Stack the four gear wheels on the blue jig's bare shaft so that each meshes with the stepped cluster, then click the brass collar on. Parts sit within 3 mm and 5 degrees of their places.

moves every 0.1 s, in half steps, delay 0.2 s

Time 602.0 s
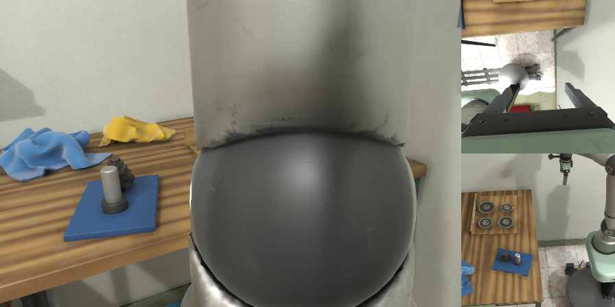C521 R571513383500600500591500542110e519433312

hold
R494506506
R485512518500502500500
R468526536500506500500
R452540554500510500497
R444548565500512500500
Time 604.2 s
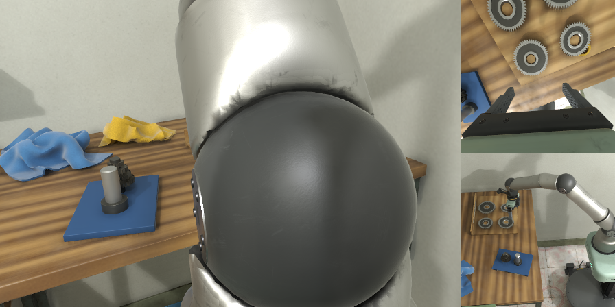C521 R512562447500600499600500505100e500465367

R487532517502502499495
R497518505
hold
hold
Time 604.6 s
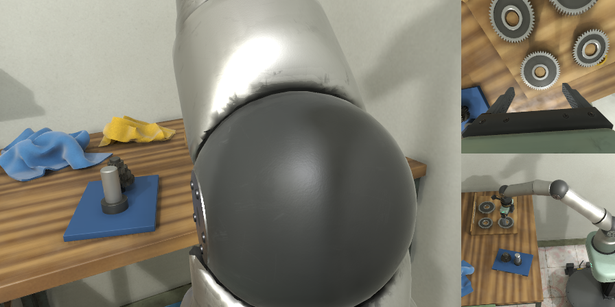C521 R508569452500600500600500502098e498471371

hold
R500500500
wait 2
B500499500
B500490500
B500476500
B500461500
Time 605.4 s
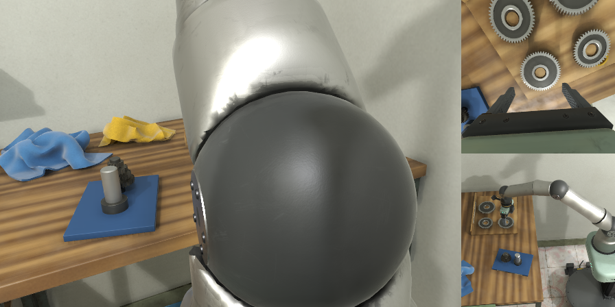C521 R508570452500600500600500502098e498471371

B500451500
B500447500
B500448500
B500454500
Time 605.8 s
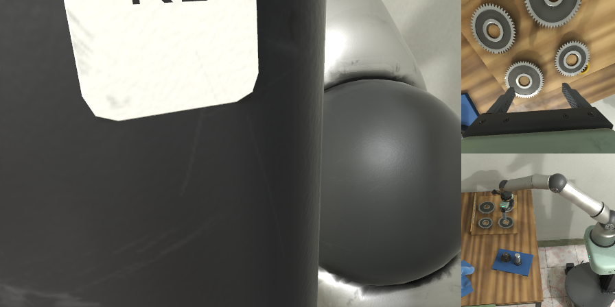C521 R525570460500600500600500502098e517471380

B500466500
B500481500
hold
R498500501500500500500
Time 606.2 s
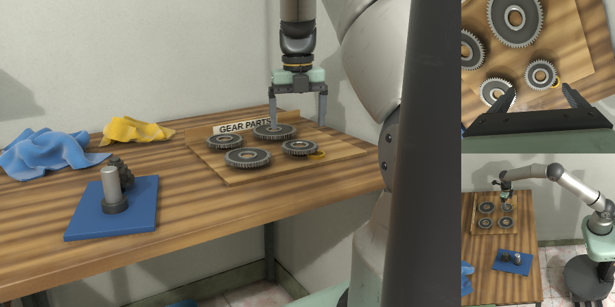C521 R541570467500600500600500502098e530471386

hold
hold
hold
hold
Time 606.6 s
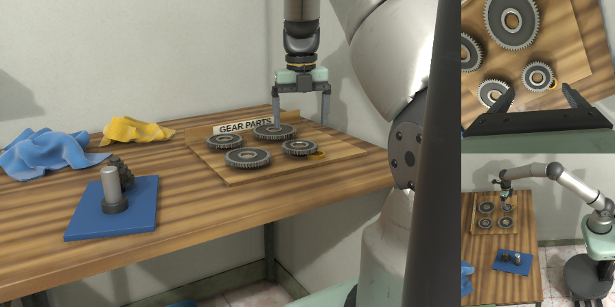C521 R542570468500600500600500503098e532471387

R499512503
R499526504
R499542509
R499548509
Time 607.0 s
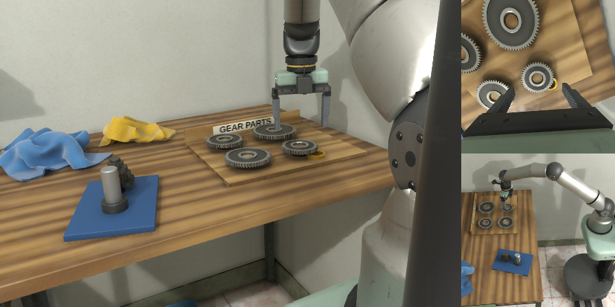C521 R542572468500600500600500502098e532472387

R498544507
R499532504
R500522500
R500516500
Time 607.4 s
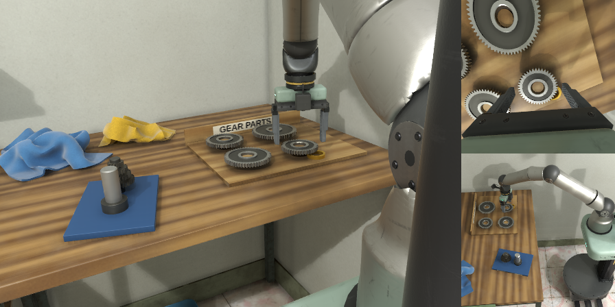C521 R542582470500600500600500502098e532479392

R500510500
hold
hold
R500498500500500500473
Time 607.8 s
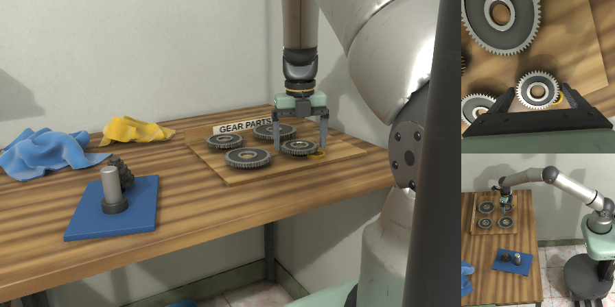C521 R542584470500600500600500502098e532480392

R500500500
hold
hold
hold
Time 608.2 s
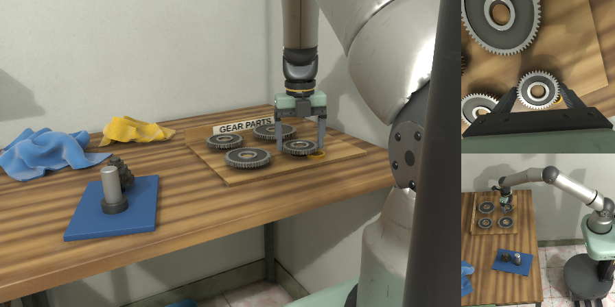C521 R542584470500600500600500502087e532480392

hold
R500484500
R497466499
R482446489500496500500
R461438477500492500500
R437448462500486500500
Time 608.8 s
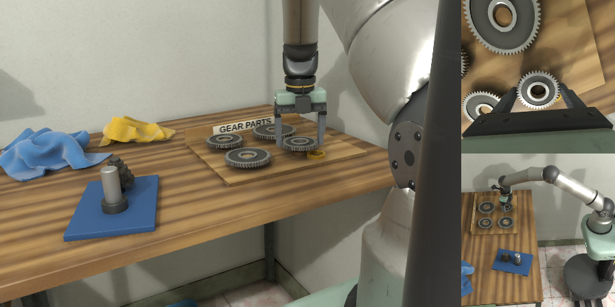C521 R541579469500600500600500503087e531475390

R419466451500480500500
R408478444498478501500
R407484442498478501500
R407486442500478500500
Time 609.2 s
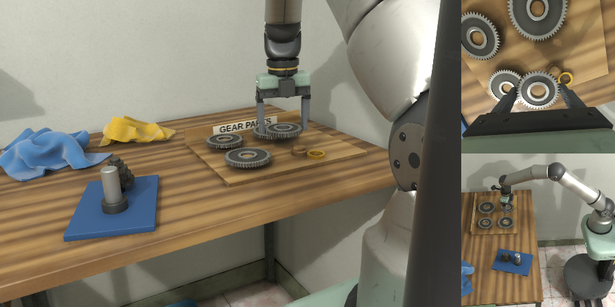C521 R526570460500600500599500515087e524465380

R408484444500480500500
R405484443500480500500
R408486444500478500500
R408486444500478500500
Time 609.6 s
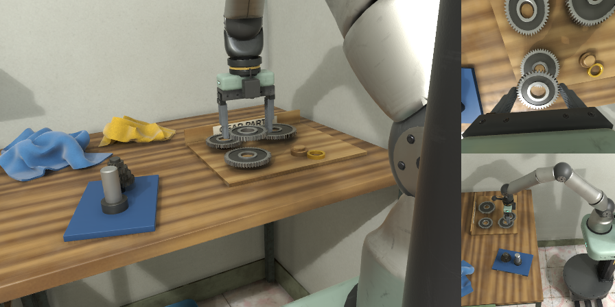C521 R508567448500600500596500529087e519459373

R407486442498478501500e464486461
R405484443498478501500
R405484443500478500500
R408484444500478500500
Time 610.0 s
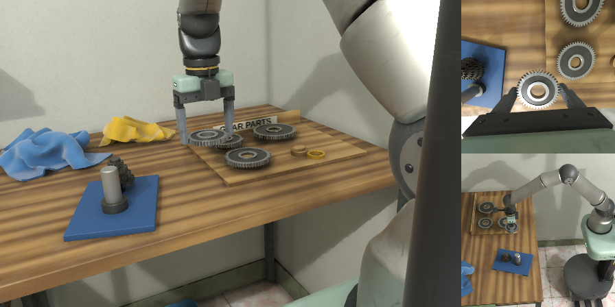C521 R487564436500600500589500545087e511455364

R408486444500478500500
R406488445500480500500
R410490445500480500500
R420500450500482500500
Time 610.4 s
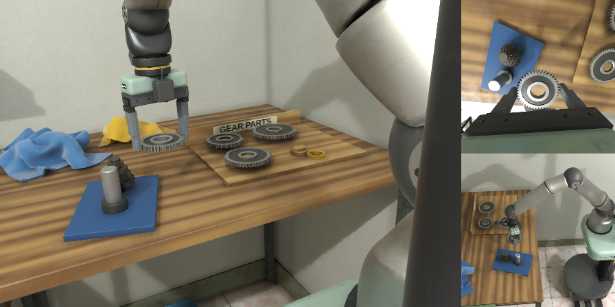C521 R466561423500600500580500560087e505454357

R436512460501484502500
R461520477
R484522490498496501500
R497514497
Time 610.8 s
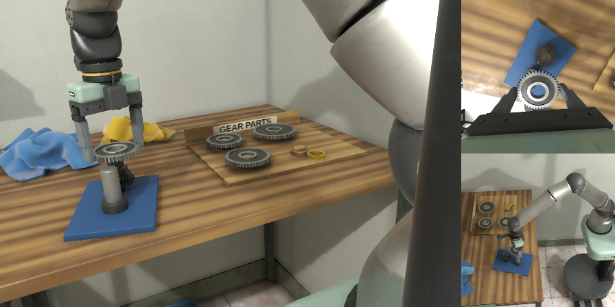C521 R448562411500600500570500571087e497455352

R500504500500500500500
hold
hold
R502502499
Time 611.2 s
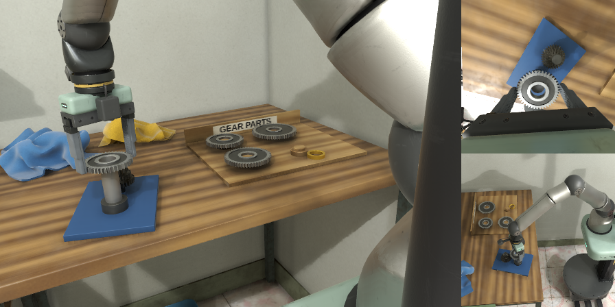C521 R447565410500600500570500572087e497457353

R502508499
R500514500
R500518500
R500524500
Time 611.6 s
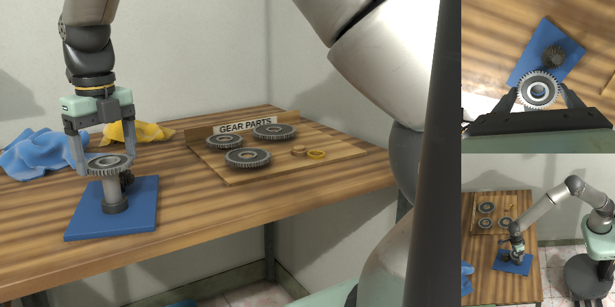C521 R447566410500600500570500572087e496457353

R500530500
R502532499
R502532499502500499500
R500532500
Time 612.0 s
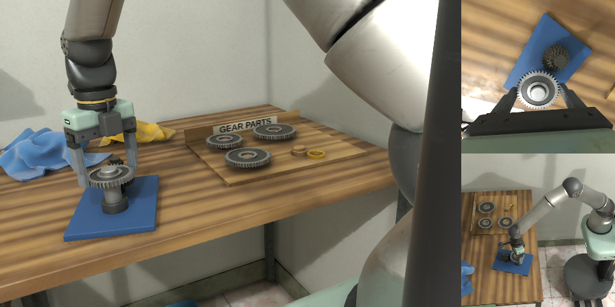C521 R447573410499600500570500572087e494460356

R500528500
R500522500
R502516499
R502512499
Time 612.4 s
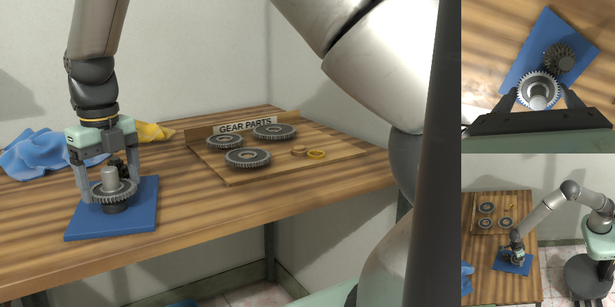C521 R447579410500600501570500572087e492462357

R500508500
R500504500
hold
hold
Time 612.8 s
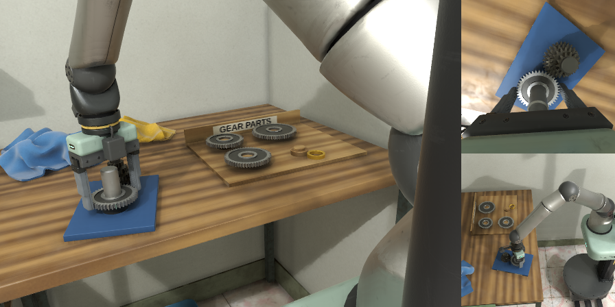C521 R447582410500600501570500572087e492464358

R502502499500500500514
R502502499500500500511
hold
hold
R500492500
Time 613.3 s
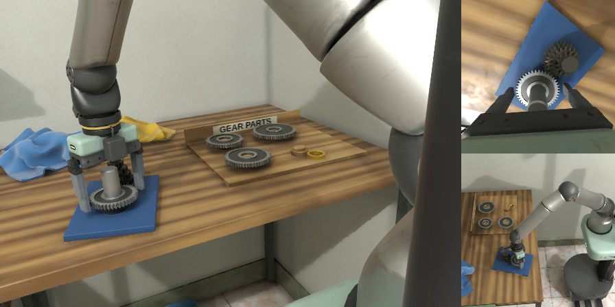C521 R447582410500600501570500572098e492464358

R500476500
R500452500
R498426501
R504422505500502500503
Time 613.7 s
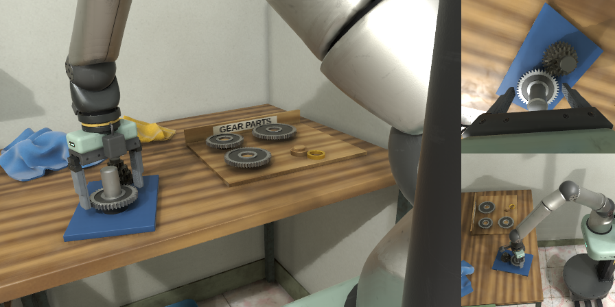C521 R447578410500600500570500572098e493461356

R511434515500504500500
R523454539500508500493
R540476565502512499500
R554496581503514501494
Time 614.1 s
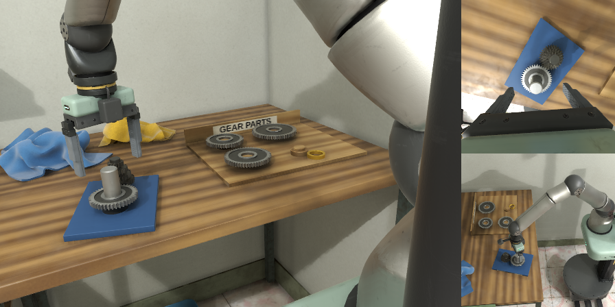C521 R448564412499600501571500571101e497456353

R556508587503516503500
R557512589503518503494
R557516589503518501500
R559514588503516501494
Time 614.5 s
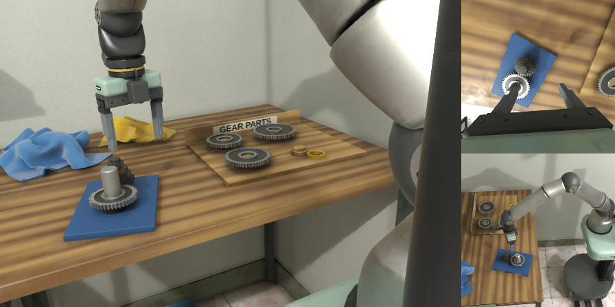C521 R458562428499600503578499563085e501458360

R559514588503516501500
R557514589504518501494
R556514587505518503500e513542546
R556514587503516503494
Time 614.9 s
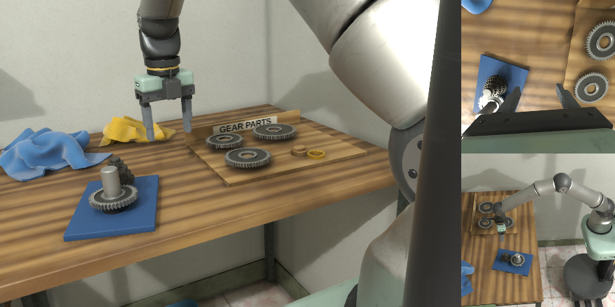C521 R471565448498600504586499552073e505466372

R557514589503516501500
R559518588504518501494
R558518586505516503500
R552522580503514503496
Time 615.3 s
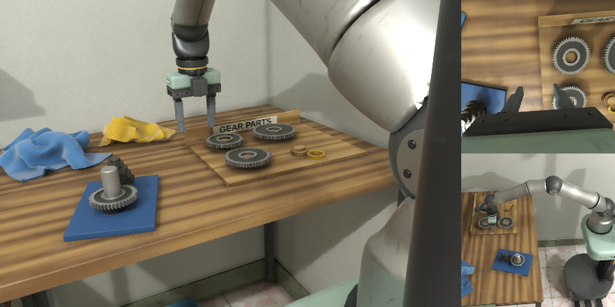C521 R485569471498600507592500538055e510481386

R543528566503514501500
R530530547503510501500
R514526525
R505518509502502499500
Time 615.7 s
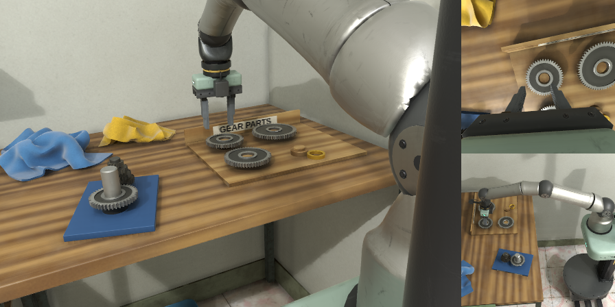C521 R495573486497600509596500529051e515493394

hold
hold
hold
R498512501
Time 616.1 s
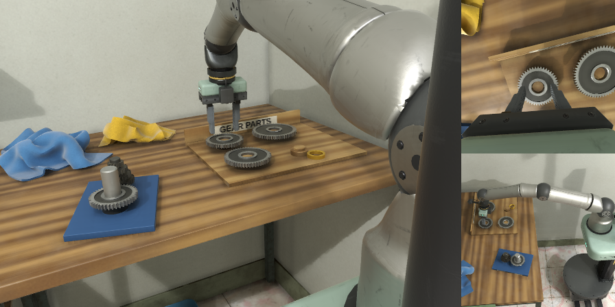C521 R497577489497599510596500526051e517499397

R498524501
R498526501
R500518500
R500510500
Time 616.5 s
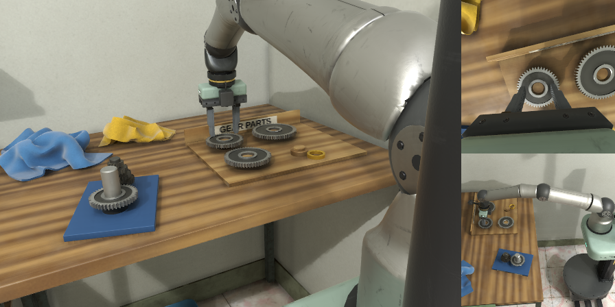C521 R497580489497599510596500526051e516500397

hold
hold
R500502500500500500477
hold
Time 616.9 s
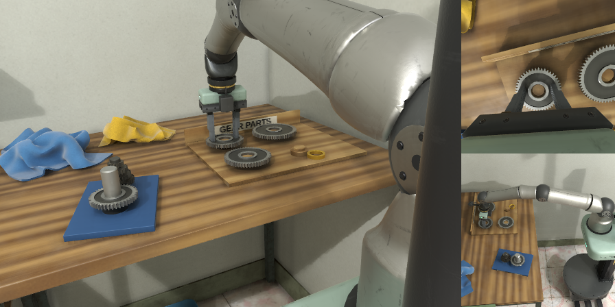C521 R496582489497599510596500526051e516501397

hold
hold
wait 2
R500486500
R499470498
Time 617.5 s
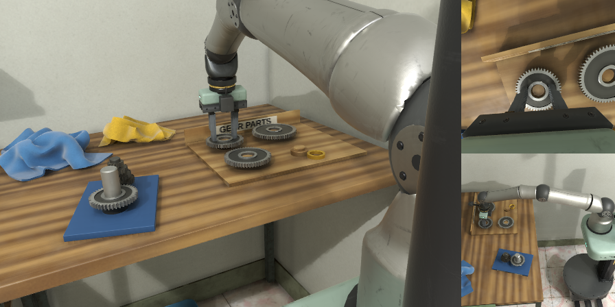C521 R496582489497599510596500526043e516501398

R491448486500496500500
R479436469500492500500
R463444445500488500500
R450462426500486500500
